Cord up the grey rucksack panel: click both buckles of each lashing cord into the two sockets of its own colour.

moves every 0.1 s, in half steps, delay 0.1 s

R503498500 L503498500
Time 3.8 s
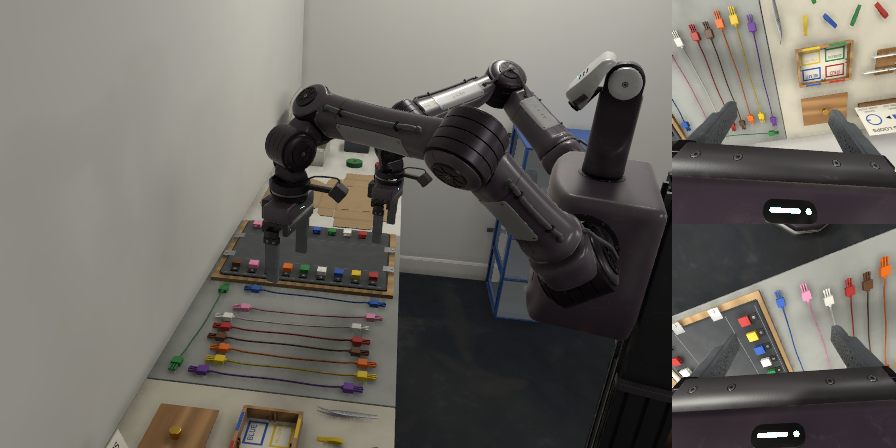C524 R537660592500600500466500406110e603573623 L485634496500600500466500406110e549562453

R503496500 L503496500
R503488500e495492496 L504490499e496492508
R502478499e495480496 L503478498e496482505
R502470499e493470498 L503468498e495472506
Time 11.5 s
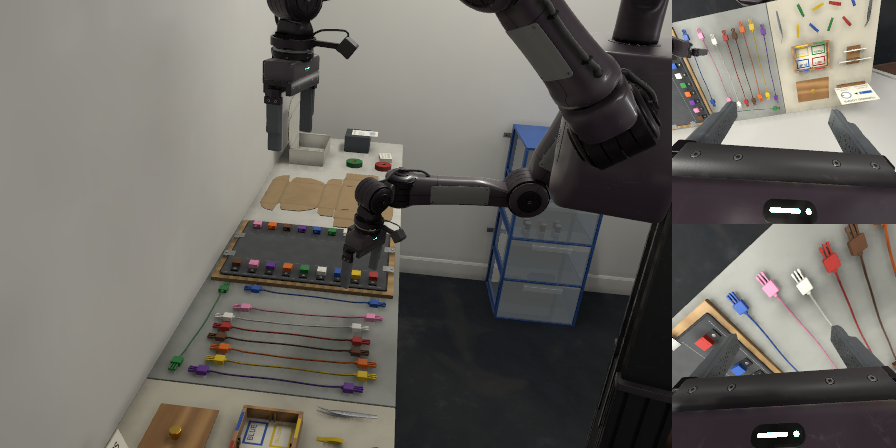C524 R523685579493600505442500418110e615625581 L485576496500600500466500406110e549504453

R509512518497490492500e488496497
R507510515496490495500e489496499
R506508511498492497500e490496500
R506504508498494497500e490496500
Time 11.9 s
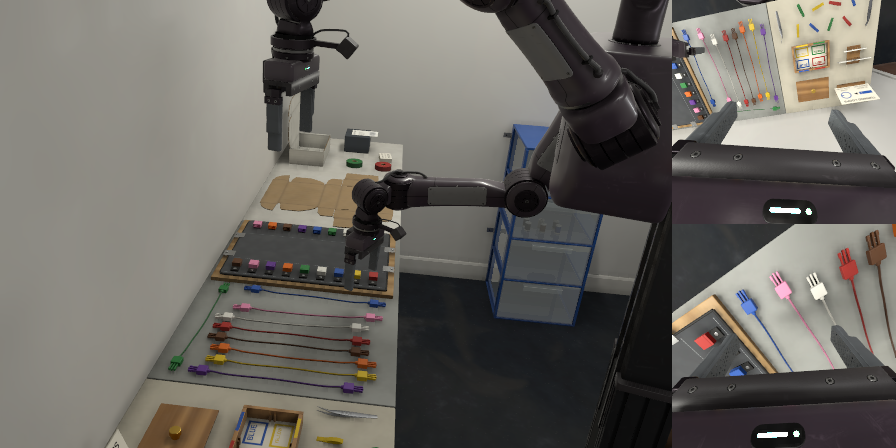C524 R525688583498600502450501413110e614624580 L485576496500600500466500406110e549504453

R506502505e492496499
R505502504499498498500
hold
R501498502
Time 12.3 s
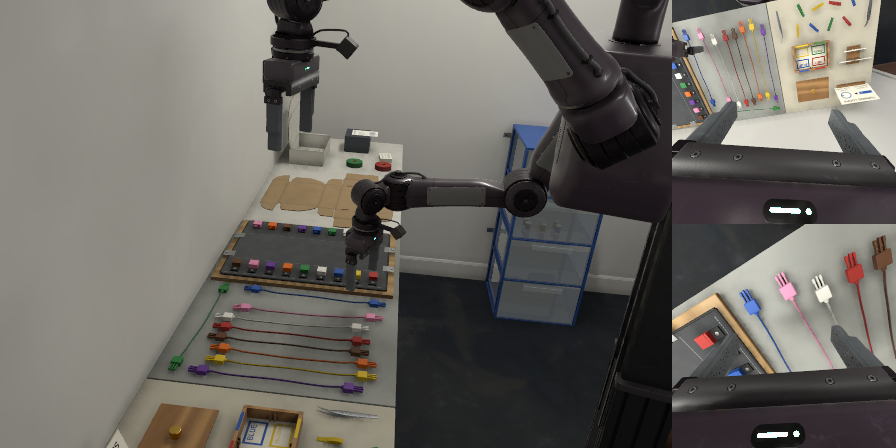C524 R525689585500600500453500412110e613624579 L485576496500600500466500406110e549503453

hold
hold
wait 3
R506496501
hold
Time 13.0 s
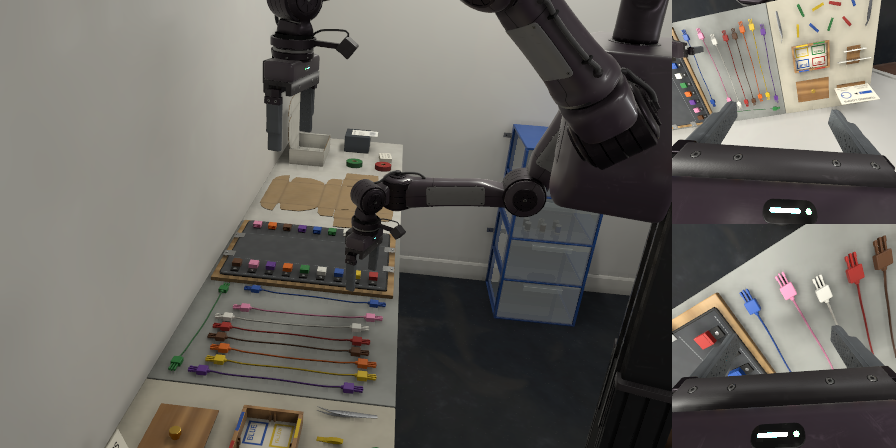C524 R525689585501600500453500412110e613624579 L485576496500600500466500406110e549503453

hold
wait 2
L504502502
L505510506498504501500
L506520511497506500500
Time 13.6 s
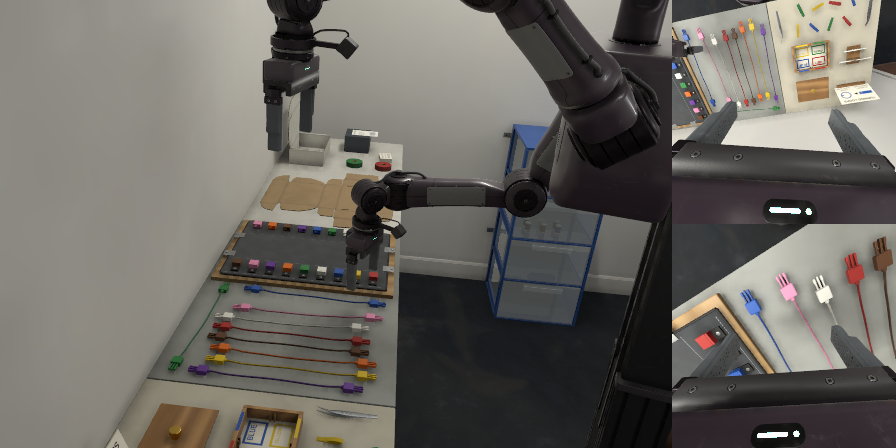C524 R525689585500600500453500412110e613624579 L485576496500600500466500406110e548504453

L505528514496508498500
L506536518496512498500
L508544524495516496500e474526522
L512554529495518496500e471532525
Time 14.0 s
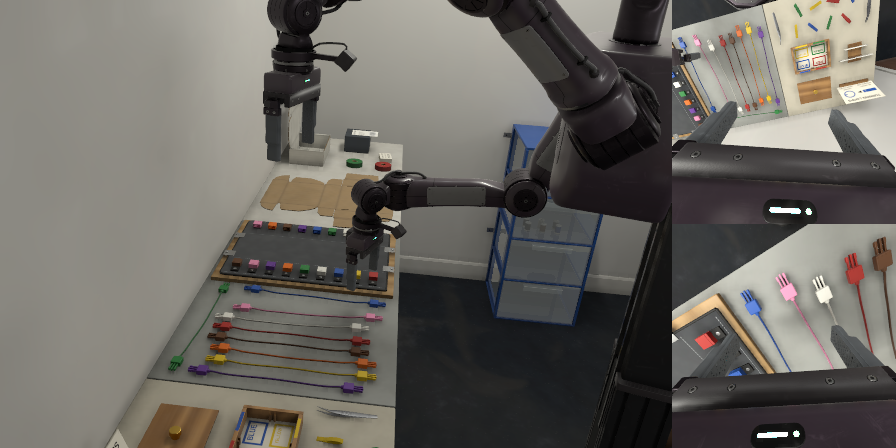C524 R525689585500600500453500412110e613624579 L486582498501600497459498409110e546506455

L514562532495520496500e472532526
L520570535496522495500e472536529
L525578539496524495500e469542532
L532586541498526494500e466550531
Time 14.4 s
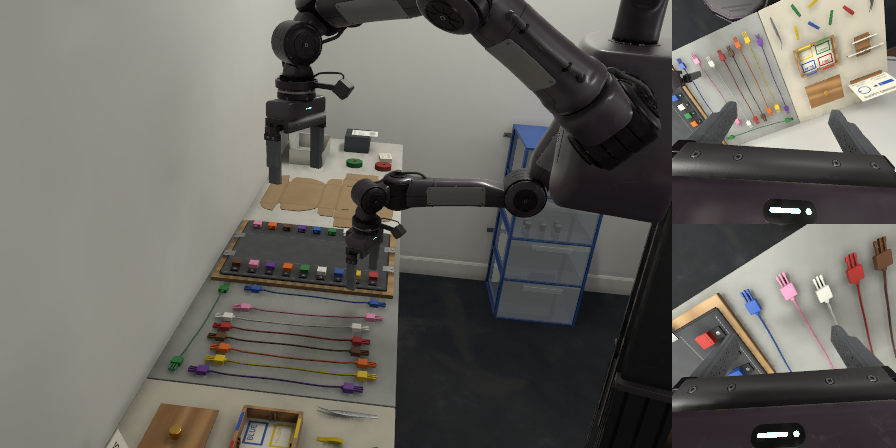C524 R525689585500600500453500412110e613624579 L488596506504600493446496416110e540512459

L539592548500528493500e467554533
L547598552500530493500e470560536
L555602556501532492500e471566538
L568604559505532491500e473572534
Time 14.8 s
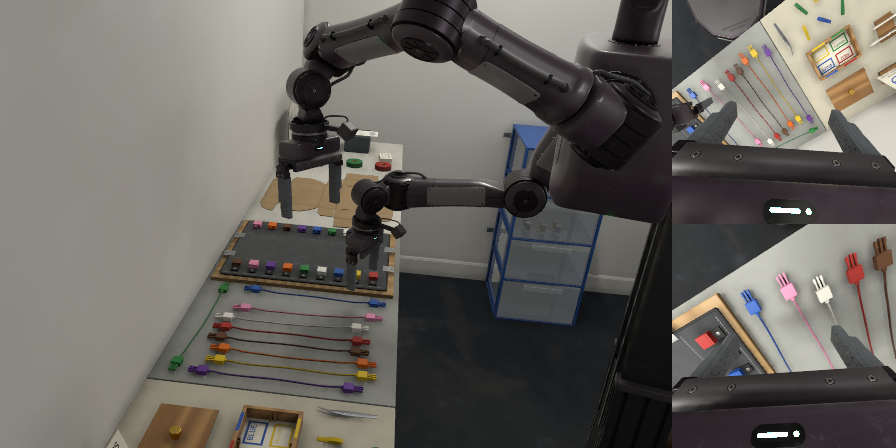C524 R525689585500600500453500412110e613624579 L496617516507599490429498430110e534524465

L580606562508532491500e477574533
L592606563511532489500e480584530
L604600566513532487500e485592529
L615596568516530488500e491592527
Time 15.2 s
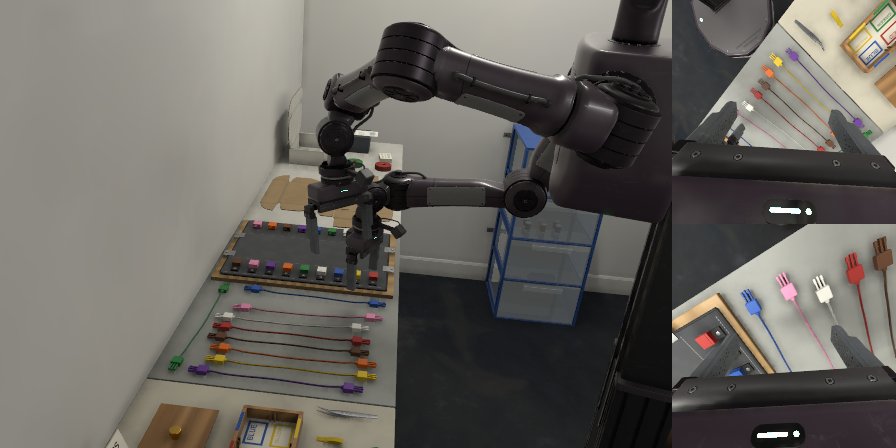C524 R525689585500600500453500412110e613624579 L512641530513599493414508450110e528540472

L625590570519528485500e499594528
L635580570523526485500e504596522
L643566571523522485500e513602520
L646554572526518485500e519598515
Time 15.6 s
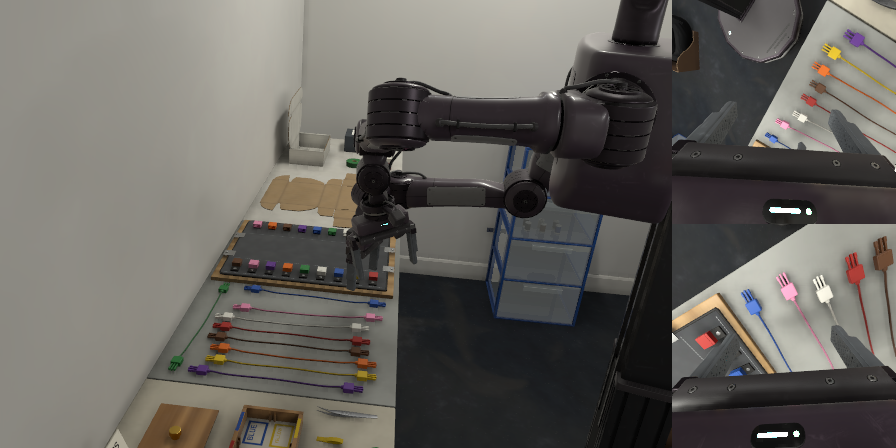C524 R525689585500600500453500412110e613624579 L540661546524597502407523472110e528561477

L646542572529514485500e527598512
L636528572529508488500e535598509
L622518570530500492500e541596504
L604508569529492495500e548592496
